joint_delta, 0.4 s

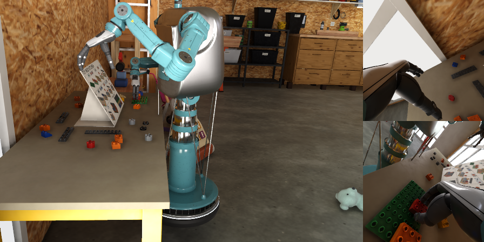R joints -34 30 27 115 76 -81 -87, 202 -354 745, 0 0 -100, 28 96 0, 26, tips 15 25 124, 21 66 125, 4 67 125. L joints 48 50 -17 119 47 -101 36, 501 329 1040, 0 0 -100, -100 -8 0, 96, tips 15 12 123, 21 -106 124, 4 -106 125. Torso joints 301. Base. Camera 612 1556 1223, -34 -89 -31, -94 34 5

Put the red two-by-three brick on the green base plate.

R500500500498502500500507t500496500i499503500m500504500 L501500500500500499500500 B500500500
